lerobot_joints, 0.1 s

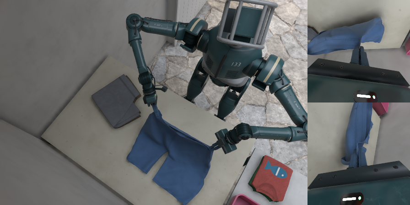R joints 114 63 -125 117 -76 26 -86, 485 -162 243, 42 61 -67, 59 38 71, 3. L joints 79 62 -79 121 -108 61 -151, 481 178 239, 47 -34 -81, 55 83 -3, 3. Torso joints 436. Base. Camera 840 119 1498, -30 -25 -92, -57 82 -4
{"right_j1.pos": 114.4, "right_j2.pos": 62.9, "right_j3.pos": -125.0, "right_j4.pos": 116.8, "right_j5.pos": -76.5, "right_j6.pos": 26.2, "right_j7.pos": -86.2, "right_grip.pos": 3, "left_j1.pos": 79.5, "left_j2.pos": 62.3, "left_j3.pos": -78.6, "left_j4.pos": 121.5, "left_j5.pos": -107.9, "left_j6.pos": 61.4, "left_j7.pos": -151.3, "left_grip.pos": 3, "t1.pos": 436.3, "forward.pos": 0.0, "left.pos": 0.0, "turn_left.pos": 0.0}

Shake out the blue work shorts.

{"right_j1.pos": 111.2, "right_j2.pos": 64.9, "right_j3.pos": -123.6, "right_j4.pos": 119.5, "right_j5.pos": -79.3, "right_j6.pos": 28.1, "right_j7.pos": -91.9, "right_grip.pos": 0, "left_j1.pos": 78.1, "left_j2.pos": 63.7, "left_j3.pos": -79.9, "left_j4.pos": 123.9, "left_j5.pos": -107.4, "left_j6.pos": 61.7, "left_j7.pos": -155.1, "left_grip.pos": 2, "t1.pos": 436.0, "forward.pos": -0.1, "left.pos": 0.0, "turn_left.pos": 0.0}
